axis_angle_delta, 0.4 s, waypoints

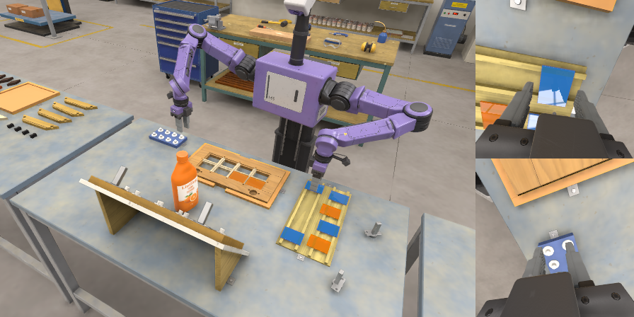R 437 -349 107, 0 0 -100, 100 -1 0, 35. L 338 299 47, 0 0 -100, -99 -15 0, 67. Base. Camera 1292 537 865, -66 -44 -61, -58 82 4

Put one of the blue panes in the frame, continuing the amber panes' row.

right position: 0.0 0.0 0.0
left position: 0.0 0.0 -2.0; rotation: 0.59 0.76 0.26 0.1
base: 0.0 0.0 0.0
